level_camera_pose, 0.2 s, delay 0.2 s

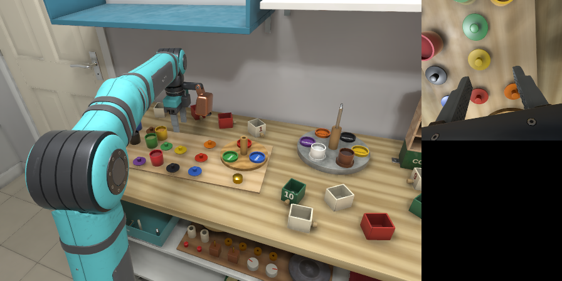R -140 530 886, 0 100 0, 30 0 95, 57. Camera 641, -3 57 82, 100 6 0
R465633472500600500530500595057

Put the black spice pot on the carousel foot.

R436633480500600500530500595057
